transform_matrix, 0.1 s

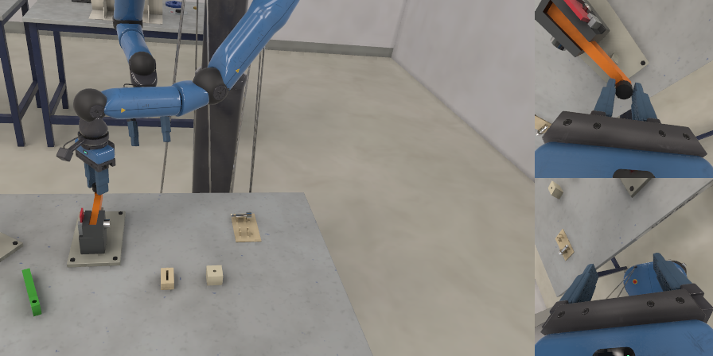R 250 -114 136, 49 29 -82, -2 -94 -35, 94. L 487 -162 117, 0 0 -100, -49 -87 0, 30. Base. Camera 1389 339 827, -84 -7 -54, -16 98 13
right matrix: 0.870 -0.025 0.492 0.250 -0.193 -0.936 0.294 -0.114 0.454 -0.351 -0.819 0.136; gripper: 0.094
left matrix: 0.869 -0.495 0.003 0.487 -0.495 -0.869 -0.004 -0.162 0.004 0.002 -1.000 0.117; gripper: 0.030
base: 0.000 0.000 0.000

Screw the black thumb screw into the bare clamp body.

right matrix: 0.870 -0.025 0.492 0.251 -0.193 -0.936 0.294 -0.114 0.453 -0.351 -0.819 0.136
left matrix: 0.868 -0.497 0.003 0.487 -0.497 -0.868 -0.004 -0.161 0.004 0.002 -1.000 0.116; gripper: 0.042
